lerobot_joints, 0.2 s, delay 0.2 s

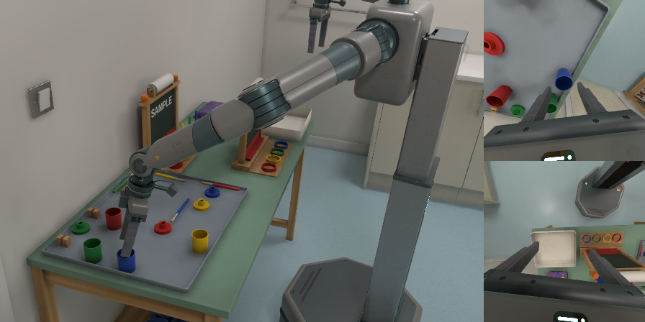R joints 105 75 -92 131 -79 97 -123, 423 -383 1190, 1 0 -100, 0 100 0, 128. L joints 61 73 -97 61 90 -43 33, 523 789 853, 19 17 -97, -67 74 0, 66. Torso joints 850. Base. Camera -208 1606 1671, 38 -80 -46, -89 -46 6
{"right_j1.pos": 104.9, "right_j2.pos": 74.9, "right_j3.pos": -91.6, "right_j4.pos": 131.0, "right_j5.pos": -79.1, "right_j6.pos": 97.0, "right_j7.pos": -123.2, "right_grip.pos": 100, "left_j1.pos": 61.2, "left_j2.pos": 72.9, "left_j3.pos": -96.6, "left_j4.pos": 60.6, "left_j5.pos": 90.4, "left_j6.pos": -43.1, "left_j7.pos": 33.4, "left_grip.pos": 52, "t1.pos": 850.5, "forward.pos": 0.0, "left.pos": 0.0, "turn_left.pos": 0.0}

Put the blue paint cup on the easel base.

{"right_j1.pos": 104.9, "right_j2.pos": 74.8, "right_j3.pos": -91.6, "right_j4.pos": 131.0, "right_j5.pos": -79.0, "right_j6.pos": 97.0, "right_j7.pos": -123.2, "right_grip.pos": 100, "left_j1.pos": 60.5, "left_j2.pos": 72.4, "left_j3.pos": -96.6, "left_j4.pos": 59.7, "left_j5.pos": 91.1, "left_j6.pos": -42.6, "left_j7.pos": 32.9, "left_grip.pos": 52, "t1.pos": 850.4, "forward.pos": 0.1, "left.pos": -0.1, "turn_left.pos": 0.0}
